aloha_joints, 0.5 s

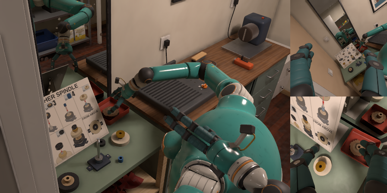R joints 55 66 -47 108 58 -59 123, 565 -224 155, 60 24 -76, 38 -93 0, 108, tips 0 -64 145, 12 62 147, -12 62 147. L joints 5 97 128 132 -48 92 -69, 51 248 616, 86 -51 -1, -41 -68 -61, 126, tips 0 75 145, 12 -74 147, -12 -74 147. Torso joints 486. Base. Camera -81 789 1085, 34 -73 -59, -88 -46 6
[0.091, 1.695, 2.229, 2.297, -0.836, 1.607, -1.204, 1.00, 0.000, 0.075, 0.145, 0.012, -0.074, 0.147, -0.012, -0.074, 0.147, 0.967, 1.150, -0.816, 1.893, 1.009, -1.023, 2.153, 0.86, 0.000, -0.064, 0.145, 0.012, 0.062, 0.147, -0.012, 0.062, 0.147, 0.486, 0.000, 0.000, 0.000]

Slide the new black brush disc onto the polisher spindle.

[0.092, 1.699, 2.233, 2.294, -0.837, 1.609, -1.203, 1.00, 0.000, 0.075, 0.145, 0.012, -0.074, 0.147, -0.012, -0.074, 0.147, 1.062, 0.904, -0.893, 1.952, 0.768, -1.146, 2.334, 0.86, 0.000, -0.064, 0.145, 0.012, 0.062, 0.147, -0.012, 0.062, 0.146, 0.486, 0.000, 0.000, 0.000]
